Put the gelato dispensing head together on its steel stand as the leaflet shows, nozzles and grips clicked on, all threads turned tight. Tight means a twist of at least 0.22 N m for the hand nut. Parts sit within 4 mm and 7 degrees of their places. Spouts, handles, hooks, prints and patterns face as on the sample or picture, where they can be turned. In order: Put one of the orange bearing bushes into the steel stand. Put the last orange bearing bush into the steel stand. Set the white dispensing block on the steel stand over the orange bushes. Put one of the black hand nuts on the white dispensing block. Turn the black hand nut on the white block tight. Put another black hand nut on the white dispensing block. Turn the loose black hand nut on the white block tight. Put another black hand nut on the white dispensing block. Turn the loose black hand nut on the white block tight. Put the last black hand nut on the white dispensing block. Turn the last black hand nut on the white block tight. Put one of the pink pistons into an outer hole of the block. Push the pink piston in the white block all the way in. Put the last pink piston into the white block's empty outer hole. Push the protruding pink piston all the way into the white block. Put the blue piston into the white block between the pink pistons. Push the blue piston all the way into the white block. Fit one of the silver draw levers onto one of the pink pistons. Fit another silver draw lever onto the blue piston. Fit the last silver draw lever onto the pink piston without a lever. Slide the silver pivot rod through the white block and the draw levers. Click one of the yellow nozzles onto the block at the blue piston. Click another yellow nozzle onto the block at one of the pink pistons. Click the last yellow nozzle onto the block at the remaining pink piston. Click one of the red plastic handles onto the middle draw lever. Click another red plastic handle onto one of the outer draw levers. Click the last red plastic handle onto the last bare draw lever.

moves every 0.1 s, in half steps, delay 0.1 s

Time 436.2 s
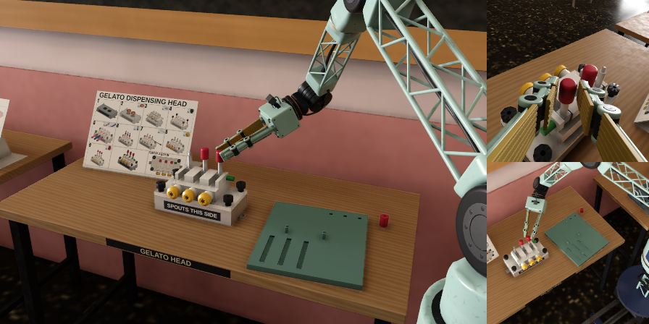C523 R489638600417549473469499595033e575511544

hold
R504498500500500498500
R514498505
R530494506498502498500
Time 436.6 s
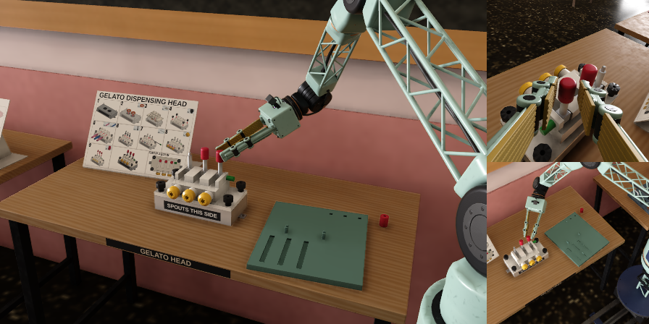C523 R489638600417549473469500595033e576511544

R552488506490508499500
R568486499476516500500
R577500486458528503500
R580514474446536504500
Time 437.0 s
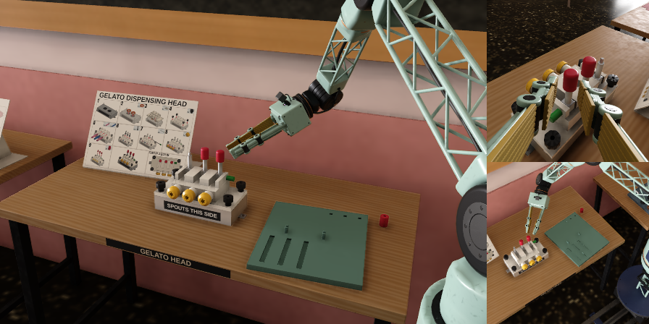C523 R501636601415547475478512597033e586509544

R580518470439540506500
R580518470437540507500
R578520472437538507500
R578520472439536509503
